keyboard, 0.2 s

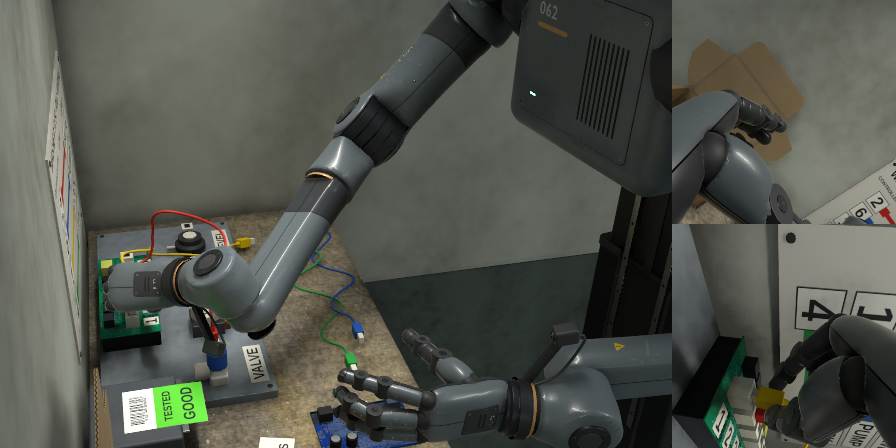R -285 697 1019, -27 57 78, -96 -14 -23, 2, tips 17 34 124, 25 61 126, 6 44 75, -13 40 66. L 61 570 718, -78 -8 62, 62 4 78, 96, tips 17 13 122, 29 -106 123, 6 -107 125, -18 -107 121. Base. Camera 788, 1 49 87, 100 -2 0

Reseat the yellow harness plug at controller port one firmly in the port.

R> x2 thumb 2 21 -8 index -1 -22 -10 middle 0 0 -3 ring 0 0 -3
